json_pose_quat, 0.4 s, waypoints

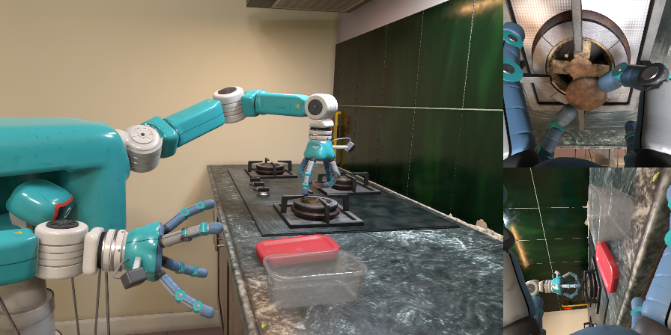R 491 162 88, 54 83 -10, -63 32 -71, 126, tips 0 -86 115, 86 0 115, 0 86 115, -86 0 115. L 334 649 94, 0 1 -100, 98 17 0, 33, tips 0 22 112, 76 0 122, 0 -24 112, -75 0 122. Camera 911 -165 317, -71 69 -18, 69 72 1
{"right": {"position": [0.491, 0.162, 0.088], "rotation": [0.667, -0.579, 0.465, 0.068], "gripper": 0.126, "thumb": [0.000, -0.086, 0.115], "index": [0.086, 0.000, 0.115], "middle": [0.000, 0.086, 0.115], "ring": [-0.086, 0.000, 0.115]}, "left": {"position": [0.334, 0.649, 0.094], "rotation": [0.006, -0.643, -0.766, -0.004], "gripper": 0.033, "thumb": [0.000, 0.022, 0.112], "index": [0.076, 0.000, 0.122], "middle": [0.000, -0.024, 0.112], "ring": [-0.075, 0.000, 0.122]}}

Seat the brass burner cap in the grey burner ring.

{"right": {"index": [0.086, 0.000, 0.114]}, "left": {"position": [0.330, 0.650, 0.083], "rotation": [0.006, -0.644, -0.765, -0.004], "gripper": 0.018, "thumb": [0.000, 0.011, 0.105], "middle": [0.000, -0.009, 0.103]}}
